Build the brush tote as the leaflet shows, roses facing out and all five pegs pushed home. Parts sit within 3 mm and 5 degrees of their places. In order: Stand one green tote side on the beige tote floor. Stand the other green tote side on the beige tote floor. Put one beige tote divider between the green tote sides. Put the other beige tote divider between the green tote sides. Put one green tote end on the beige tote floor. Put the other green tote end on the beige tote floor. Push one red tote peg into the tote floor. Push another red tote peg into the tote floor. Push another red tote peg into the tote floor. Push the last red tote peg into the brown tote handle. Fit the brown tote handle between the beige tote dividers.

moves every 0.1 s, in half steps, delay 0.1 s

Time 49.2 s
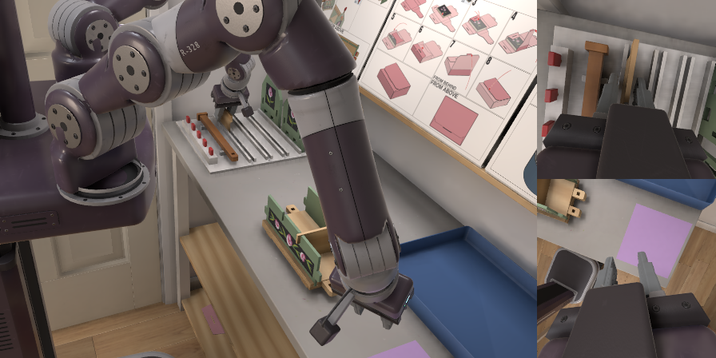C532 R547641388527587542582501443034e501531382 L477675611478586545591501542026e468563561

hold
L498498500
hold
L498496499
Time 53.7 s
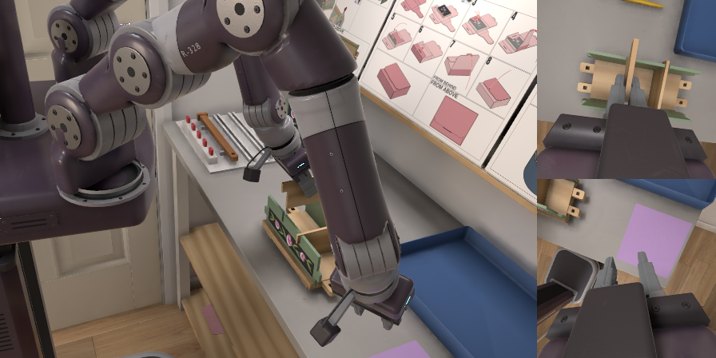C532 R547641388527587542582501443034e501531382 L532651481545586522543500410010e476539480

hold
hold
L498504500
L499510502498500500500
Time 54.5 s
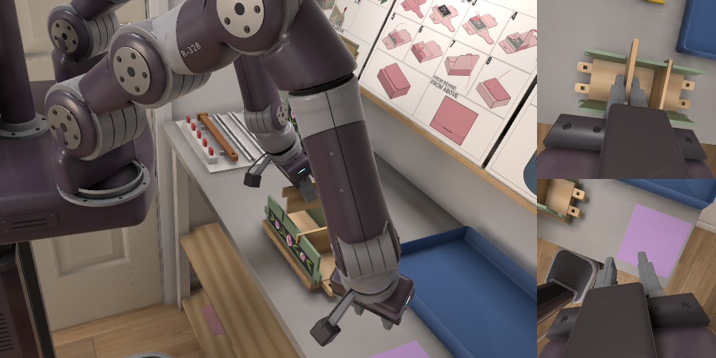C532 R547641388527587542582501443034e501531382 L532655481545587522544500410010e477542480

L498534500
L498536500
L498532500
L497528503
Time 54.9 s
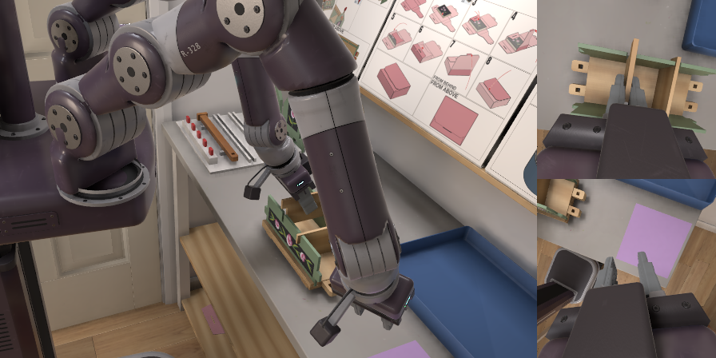C532 R547641388527587542582501443034e501531382 L532662480545587522544501410010e480548479

L496522501
L496520501
L498518500
L499516502
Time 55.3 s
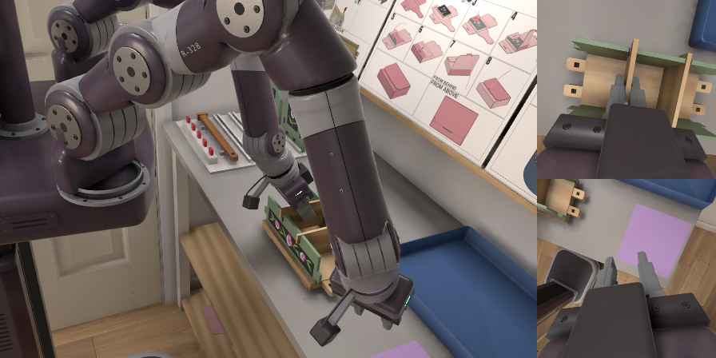C532 R547641388527587542582501443034e501531382 L532668480545587522543500410010e481552478

L499512502
L496508501
L496504501
hold
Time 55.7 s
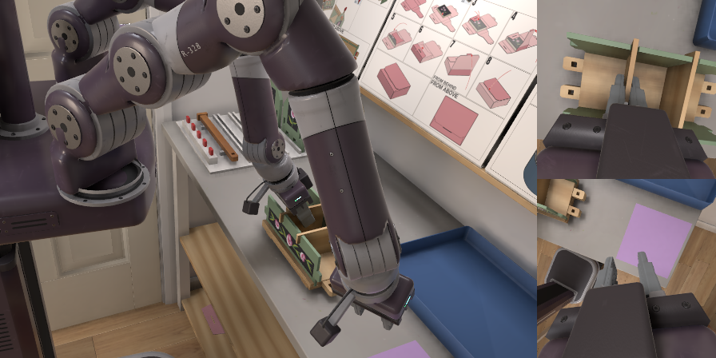C532 R547641388527587542582501443034e501531382 L532670481545587522543500410010e482555478

hold
L498500500500500500514
hold
hold
hold
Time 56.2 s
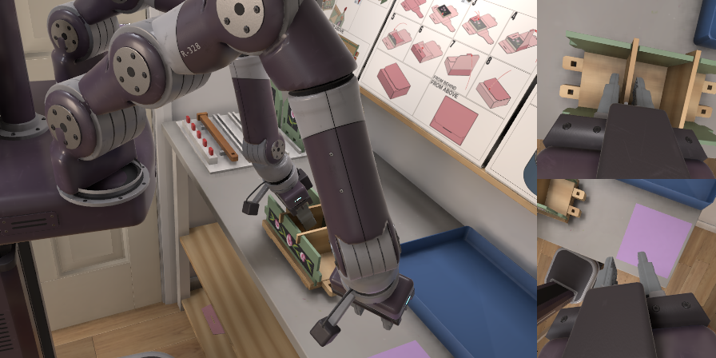C532 R547641388527587542582501443034e501531382 L532671481545587522543500410024e482556478

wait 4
L497498503
hold
hold
hold
L498482500
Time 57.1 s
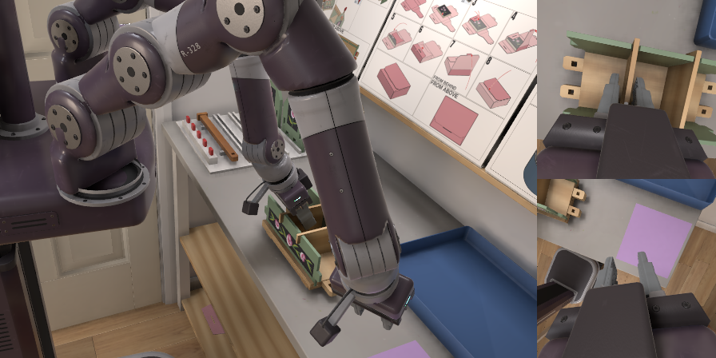C532 R547641388527587542582501443034e501531382 L532671481545587522543500410024e482556478

L498464500
L498444500
L496434507500498500500
L491434537500488500500
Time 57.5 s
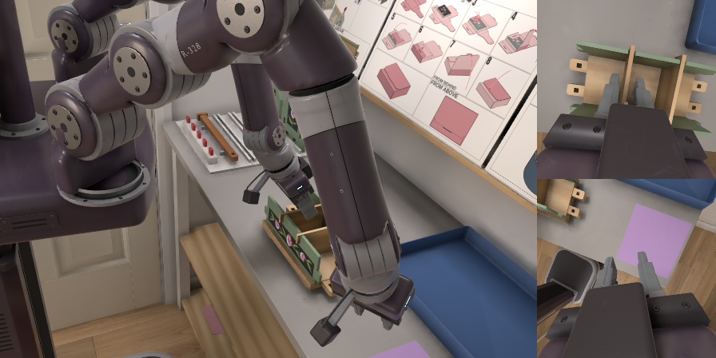C532 R547641388527587542582501443034e501531382 L532662481545587522543500410024e480550479

L484442574500478500500
L477458607500468500500
L473470624498462499500
L471476631500458498500
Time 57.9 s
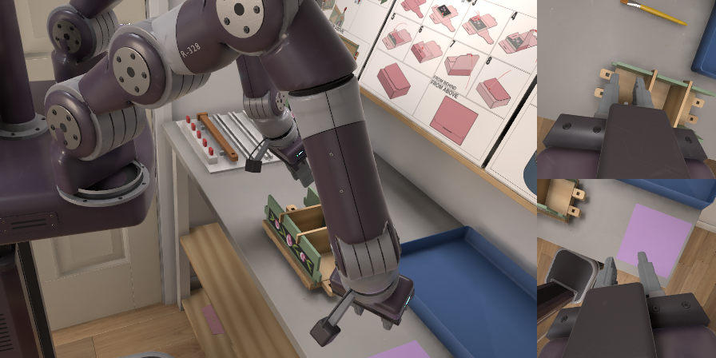C532 R547641388527587542583501444034e501531382 L529651497541587528558499419024e477538486

L469476631500458500500
L471476631500458500500
L469476631500458500500
L470476633500458500500
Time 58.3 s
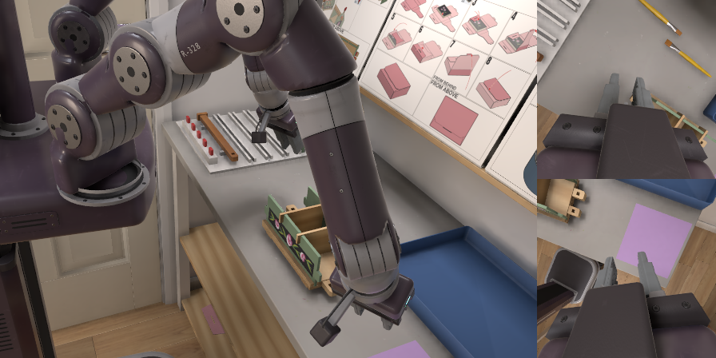C532 R547641388527587542582501443034e501531382 L524647523532587538579498439024e476533501

L470474633501458498500
L469476631501458498500
L469476631502458500500
L469476631500460500500
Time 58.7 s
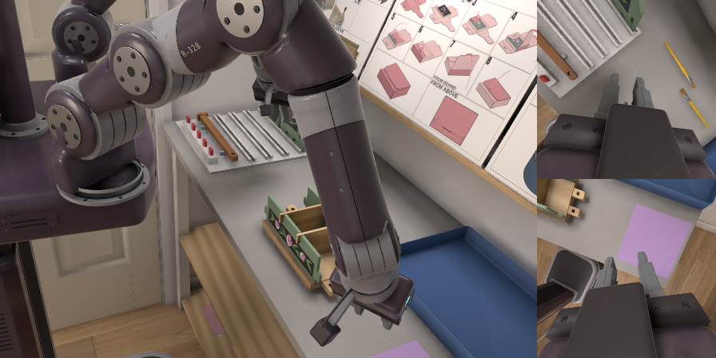C532 R547641388527587542582501443034e501531382 L518642550520587545593496464024e474530516

L469474630501460498500
L469474630501458498500
L471474631502458500503
L473476632502458500500
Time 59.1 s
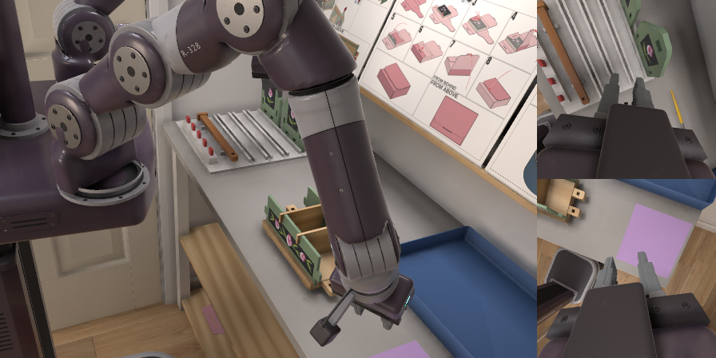C532 R547641388527587542582501443034e501531382 L512637577507587549600496493025e471529530

L479480631501458498507
L492484632501458498500
L503490629502458500509
L514500620504462499500
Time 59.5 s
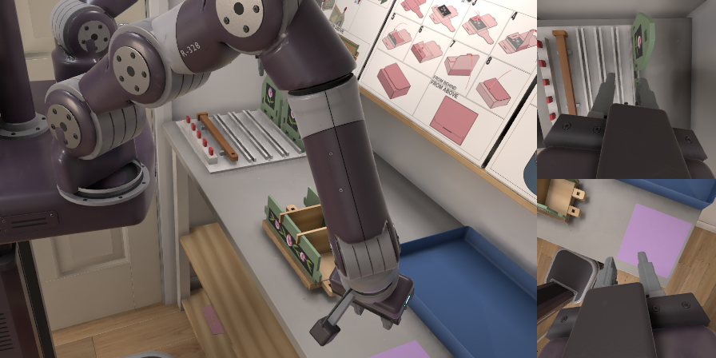C532 R547641388527587542582501443034e501531382 L510633607491587548596495526043e471539546

L519510602503468497500
L515520566503478497500
L506528533502490500500
L499518513
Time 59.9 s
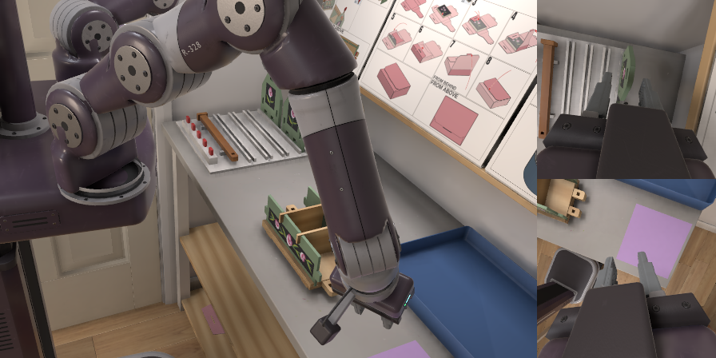C532 R547641388527587542582501443034e501531382 L513637622484587546591495542043e475556554

hold
L498500500
hold
hold
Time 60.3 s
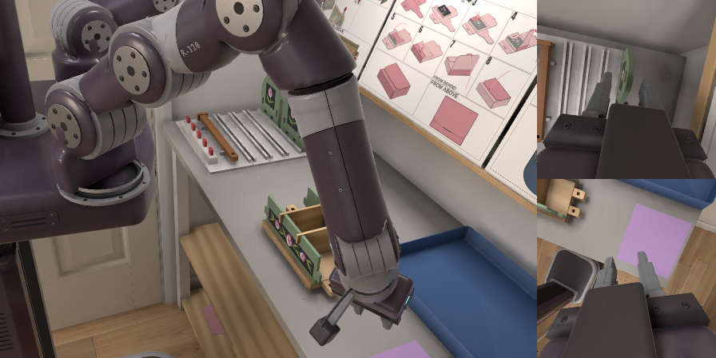C532 R547641388527587542582501443034e501531382 L513638622484587547591494542043e475557555

hold
hold
L498498499
hold
hold
L498498499
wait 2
L498520500
L498544500
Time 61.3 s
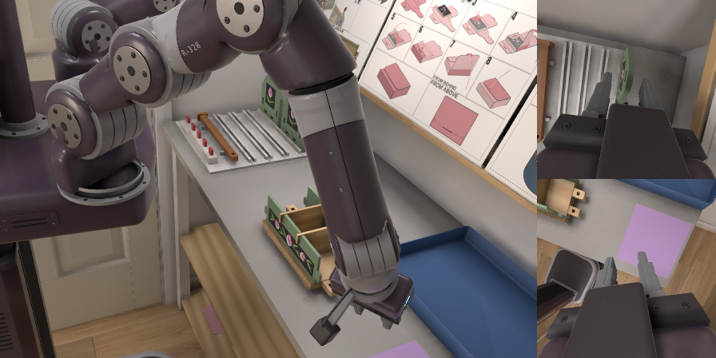C532 R547641388527587542582501443034e501531382 L513639622484587547591494542043e475558555

L498562500
L498566500501498498497
L498558499
L498542499
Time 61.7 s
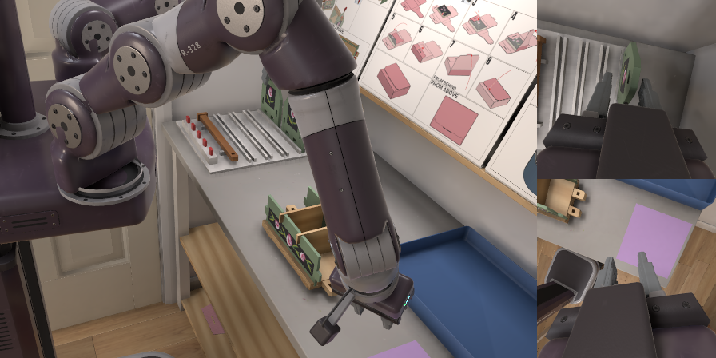C532 R547641388527587542582501443034e501531382 L513650622484587547590494542040e476565556

L498522499500502500500
hold
hold
L498498499500500500460
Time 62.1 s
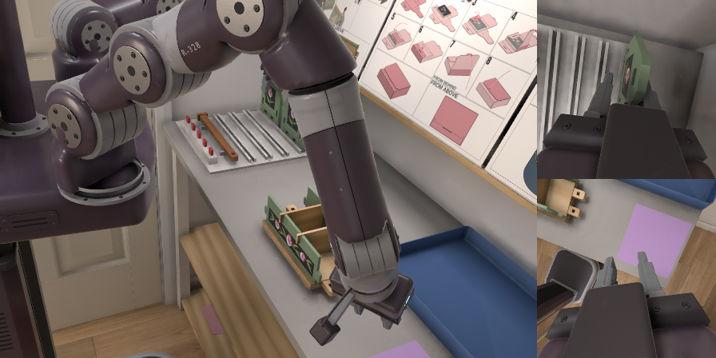C532 R547641388527587542582501443034e501531382 L513656622484587547590494542040e477569556

hold
hold
L498498500
L498494500
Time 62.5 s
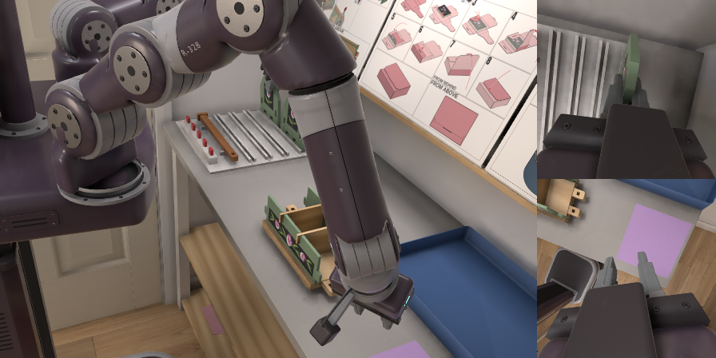C532 R547641388527587542582501443034e501531382 L513656622484587547590494542014e477569556

L493476498
L491456496
L488448495
L488454495
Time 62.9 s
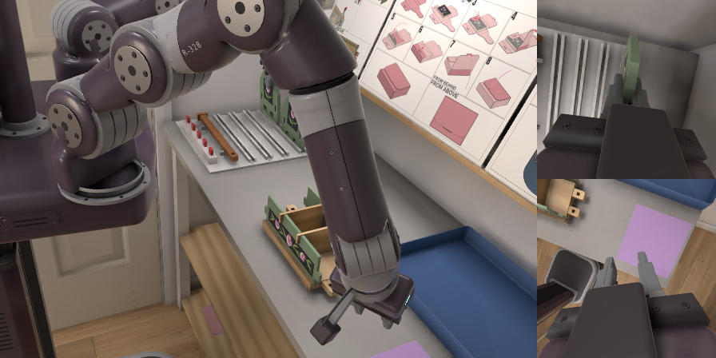C532 R547641388527587542582501443034e501531382 L512650622484587547591494542014e476565556

L493472498
hold
hold
hold
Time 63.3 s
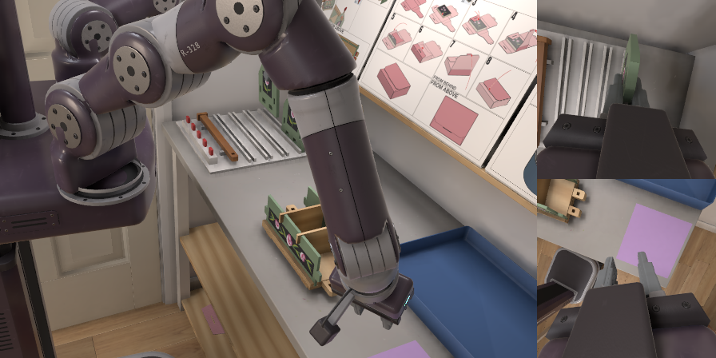C532 R547641388527587542582501443034e501531382 L511646621484587547590494542014e475560555

hold
L493496481500508500500
L492496459500516500500
L486494429500526500500
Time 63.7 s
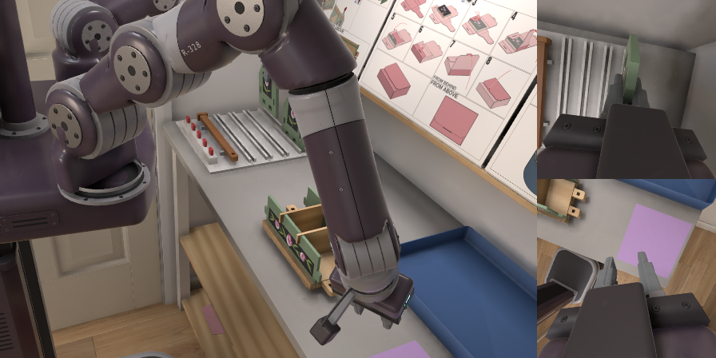C532 R547641388527587542582501443034e501531382 L511646619486587548592494539014e475558555

L482492405499536502500
L479492382499546502500
L480494369497550505500
L484496362497552505500
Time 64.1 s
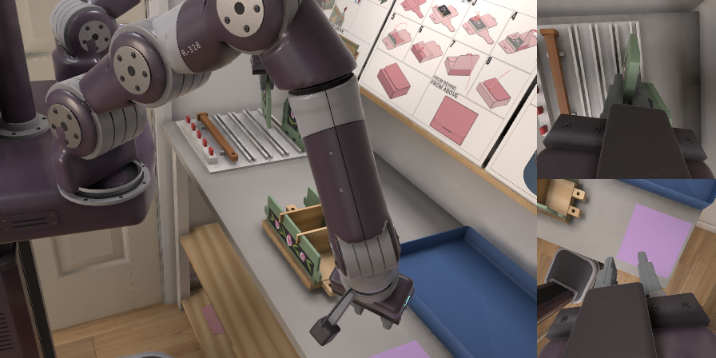C532 R547641388527587542582501443034e501531382 L508644595501586550600495506014e472538542

L492496360499552504500
L498498360499552502500
L504498361499552502500
L511498361499554504500
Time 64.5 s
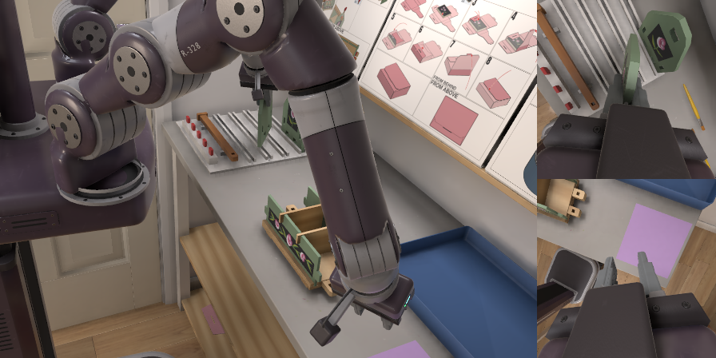C532 R547641388527587542582501444034e501531382 L507644569516586548596496473014e469532531

L515498362501554504500
L515498364500552502500
L515496362500554502500
L517494362500554502500
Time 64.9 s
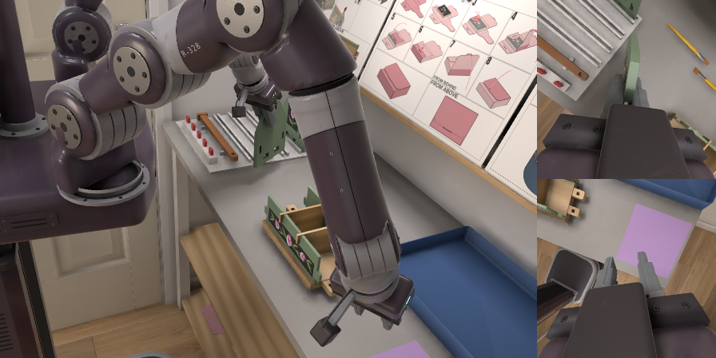C532 R547641388527587542582501443034e501531382 L511643540531586540579499439014e467529515

L517496364500554500500
L515504370500550500500
Re500500500 L513512387500544500500e491516449
L510532425500530500500
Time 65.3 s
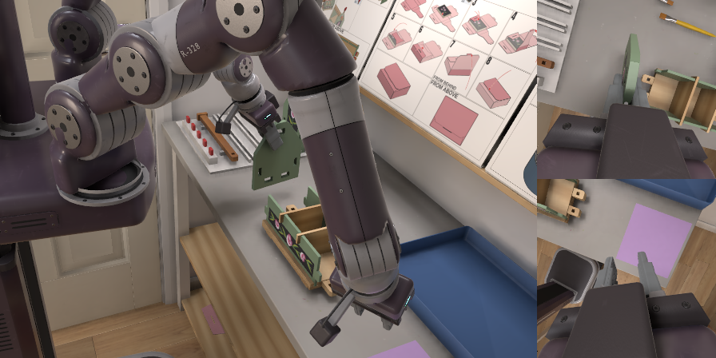C532 R547641388527587542582501443034e501531382 L514644512543586527552501415014e465528501

L506550466
L502552491498504499500
L502540500
L500520502
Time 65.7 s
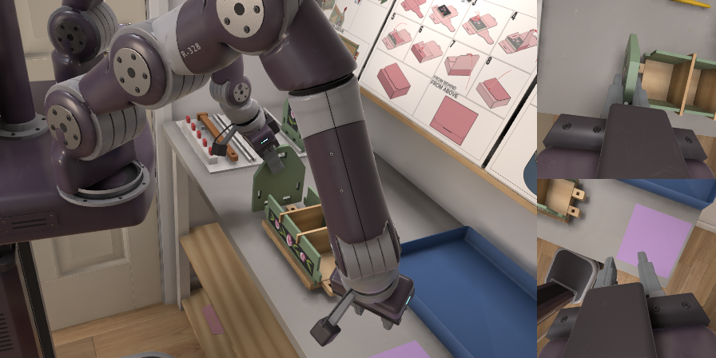C532 R548641388527587542582501443034e501531382 L515653505545587522544501410014e467536496

hold
hold
hold
L499498502
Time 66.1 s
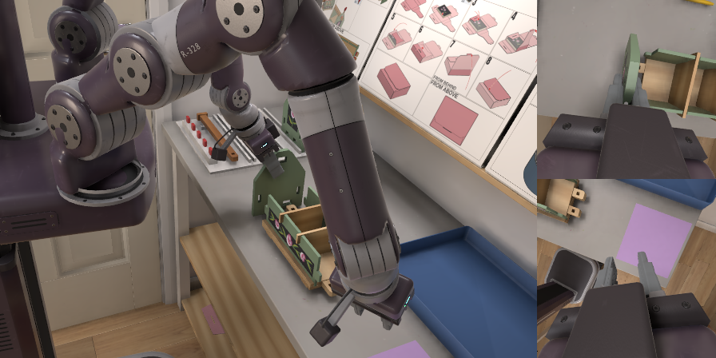C532 R547641388527587542582501443034e501531382 L515655505545586522543500410014e468539496

hold
L498502500
L500508500
L502512500
L501508498
L500504498
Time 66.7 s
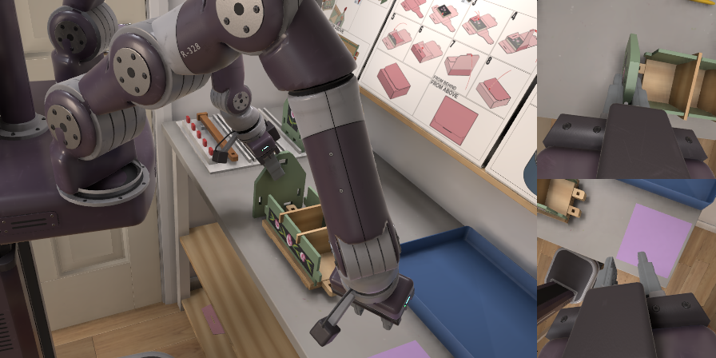C532 R547641388527587542582501443034e501531382 L516657505545586522544500410014e469540496

L498502499
hold
hold
L499502496
L502500491
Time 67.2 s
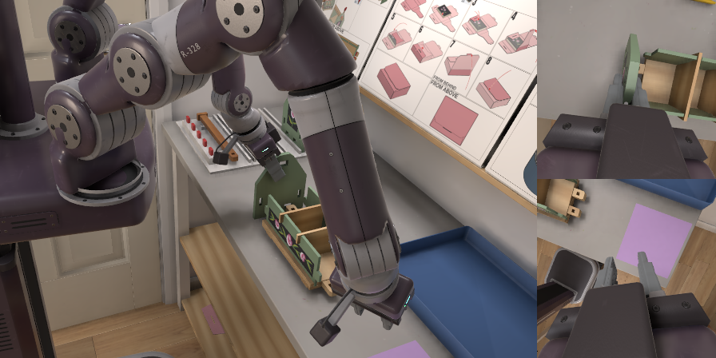C532 R547641388527587542582501443034e501531382 L516657505545586523543501410014e470541495

L503500487
L505500486
L505500486
L506500484
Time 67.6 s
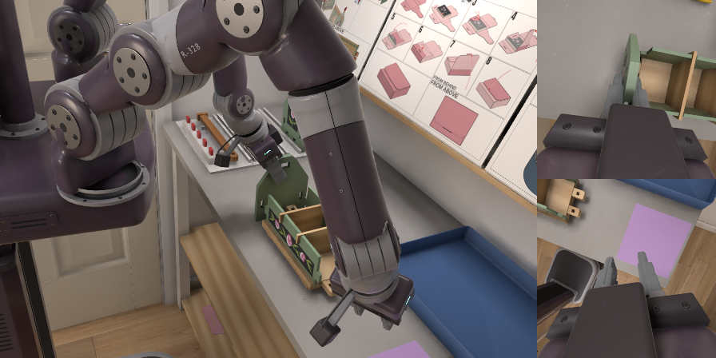C532 R547641388527587542582501443034e501531382 L517657502545586523544501410014e470541494

L506498482
L506498482
L506498484
L507498486
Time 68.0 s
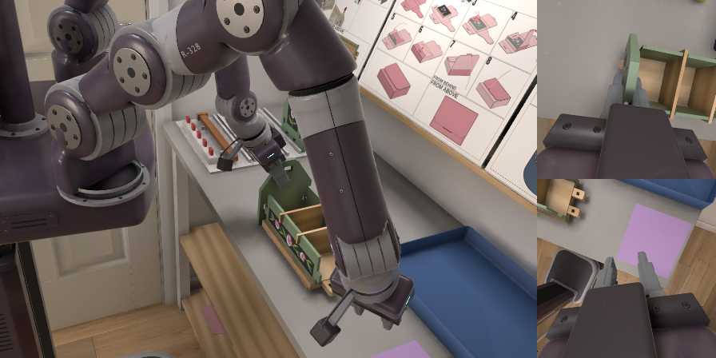C532 R547641388527587542582501443034e501531382 L519657499545586523544501410014e471541491

L503498489
L502498491
L500498494
L500498498
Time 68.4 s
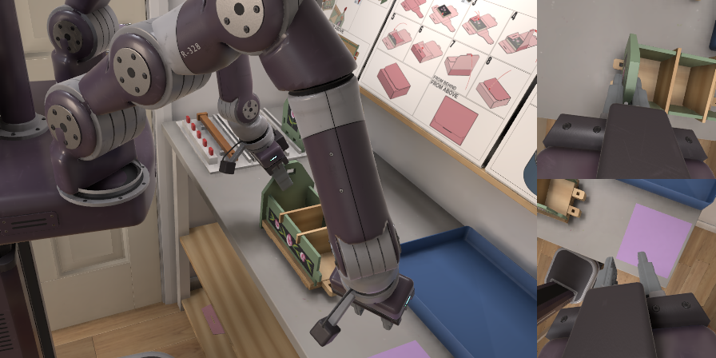C532 R547641388527587542582501443034e501531382 L520657496545586522544501410014e472541489

hold
hold
L498498500498500499516
hold
L498498500500500500500
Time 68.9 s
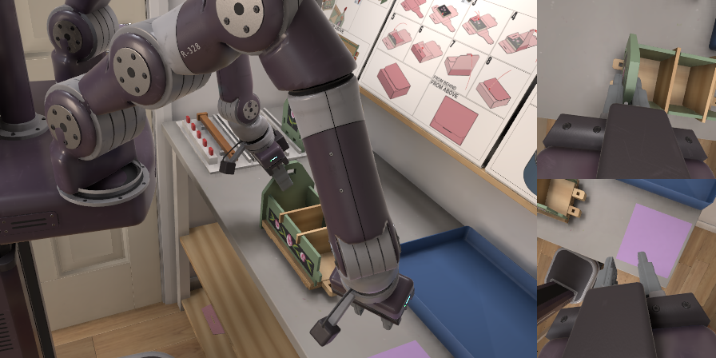C532 R547641388527587542582501443034e501531382 L520657496545586522543500410031e472541489

hold
hold
hold
hold
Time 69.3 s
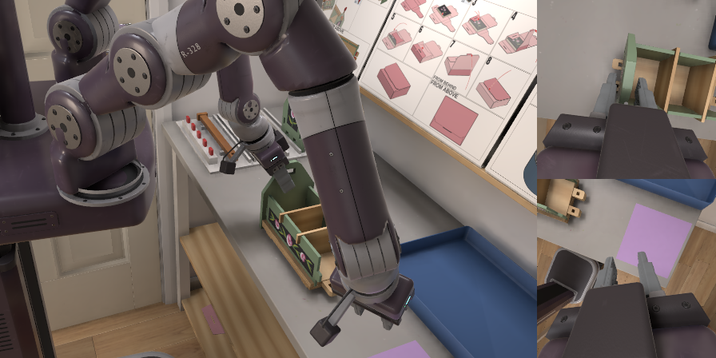C532 R547641388527587542582501443034e501531382 L520657496545586522543501410030e472541489

hold
L497500503
hold
L499498502
hold
